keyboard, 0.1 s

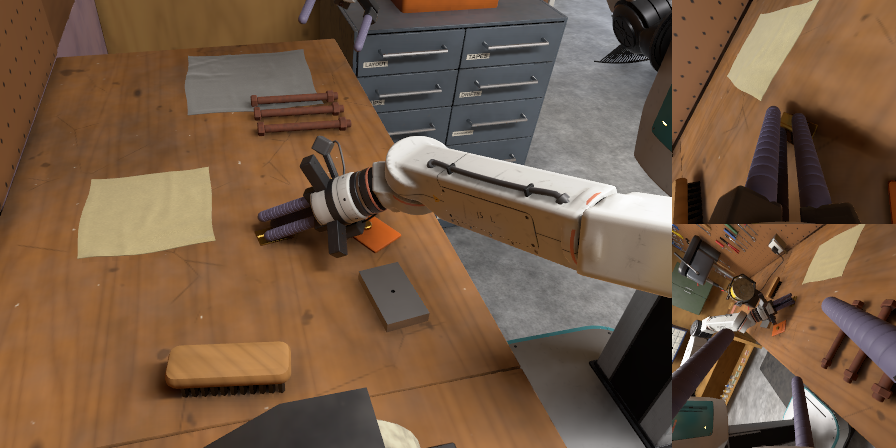R 11 374 1010, -24 32 -92, -95 8 28, 116. L -85 548 635, -83 52 18, 44 43 79, 18. Camera 569, 2 65 76, 100 -2 0

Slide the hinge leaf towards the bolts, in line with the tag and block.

L> d9 w11 e1
